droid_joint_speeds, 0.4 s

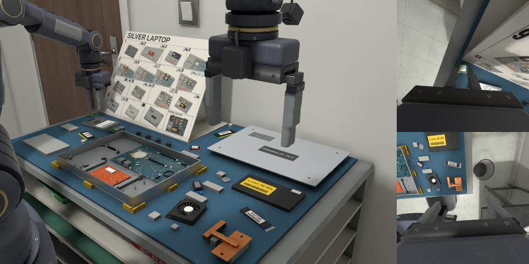R joints 15 1 -4 98 -19 75 -15, 360 -398 243, 0 0 -100, 0 -100 0, 110. L joints 10 58 -14 50 -8 68 5, 621 385 40, 0 0 -100, 34 -94 0, 23. Torso joints 529. Base. Camera -39 -652 431, 70 61 -39, 65 -76 -2

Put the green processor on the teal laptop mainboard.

[0.00, 0.00, 0.00, 0.00, 0.00, 0.00, 0.00, 0.00, 0.02, 0.06, 0.00, 0.00, 0.00, -0.06, 0.01, 0.79, 0.000, 0.000, 0.000, 0.000]
